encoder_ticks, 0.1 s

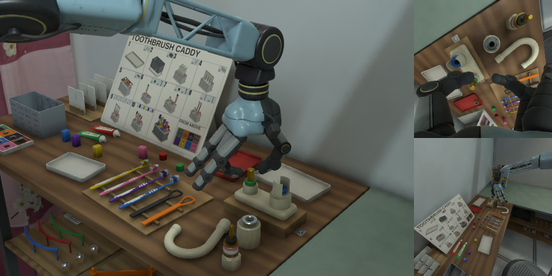R joints 49 65 61 82 121 -68 25, 813 -210 135, 0 -1 -100, -100 9 0, 34, tips 0 -29 158, 30 124 157, 0 28 160, -30 123 158. Torso joints 550. Camera 347 -1058 683, 36 83 -44, 92 -40 0
2605,2787,2743,2978,3424,1271,2334,34,0,-29,158,30,124,157,0,28,160,-30,123,158,550

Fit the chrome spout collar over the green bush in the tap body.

2649,2786,2730,3001,3421,1294,2350,34,0,-30,158,30,124,158,0,28,160,-30,125,157,549
